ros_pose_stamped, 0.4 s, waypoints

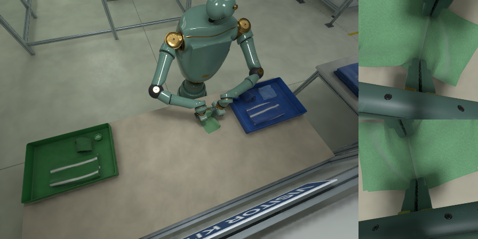R 436 -135 27, 0 23 -97, 100 0 0, 2. L 436 -43 26, -1 -23 -97, -100 0 1, 2. Base. Camera 888 -523 1094, -42 19 -89, 34 94 4
right_pose: {position: {x: 0.4357, y: -0.1349, z: 0.0269}, orientation: {x: -0.702, y: -0.703, z: -0.081, w: 0.084}}
right_gripper: {position: 0.0020}
left_pose: {position: {x: 0.4357, y: -0.0432, z: 0.0265}, orientation: {x: 0.702, y: -0.703, z: 0.078, w: 0.083}}
left_gripper: {position: 0.0017}
base: {forward: 0.0000, left: 0.0000, turn_left: 0.000}

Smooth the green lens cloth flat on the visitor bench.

right_pose: {position: {x: 0.4361, y: -0.1353, z: 0.0235}, orientation: {x: -0.702, y: -0.703, z: -0.080, w: 0.083}}
right_gripper: {position: 0.0029}
left_pose: {position: {x: 0.4362, y: -0.0436, z: 0.0231}, orientation: {x: 0.702, y: -0.704, z: 0.078, w: 0.082}}
left_gripper: {position: 0.0000}
base: {forward: 0.0001, left: -0.0001, turn_left: 0.000}
